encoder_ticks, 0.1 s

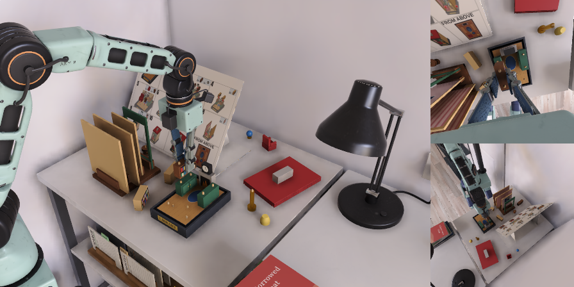R joints 28 19 31 99 -11 65 -7, 497 -21 132, 0 0 -100, 23 -97 0, 21. Torso joints 185. Base. Camera 25 -810 817, 48 67 -57, 80 -60 -3
2367,2266,2405,3173,1927,2787,1972,21,185,0,0,2048

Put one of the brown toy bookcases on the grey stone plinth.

2371,2285,2425,3174,1914,2773,1976,0,185,0,0,2048
